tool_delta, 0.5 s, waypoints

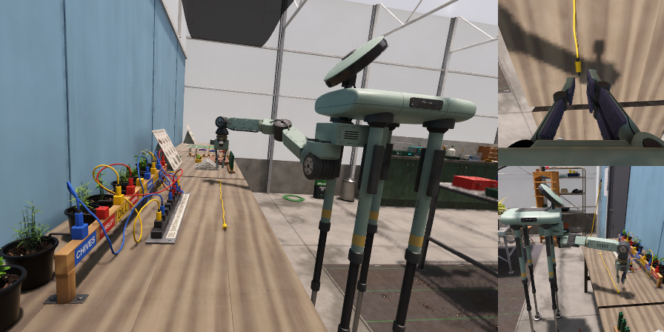R -150 246 1477, 0 100 -3, -100 0 -7, 19. Base. Camera 1174, 1 16 99, 100 -8 0

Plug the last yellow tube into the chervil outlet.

R492493539500493492500 B500500500
